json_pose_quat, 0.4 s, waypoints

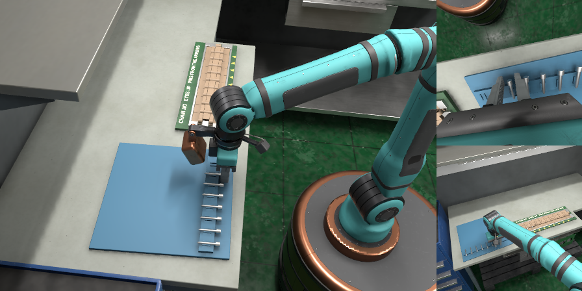R 584 107 27, 0 0 -100, 12 99 0, 23. Camera 684 813 896, -7 -68 -73, -100 6 5
{"arm": {"position": [0.584, 0.107, 0.027], "rotation": [0.001, 0.058, 0.998, 0.001], "gripper": 0.023}}

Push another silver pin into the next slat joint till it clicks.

{"arm": {"position": [0.585, 0.107, 0.030], "gripper": 0.000}}
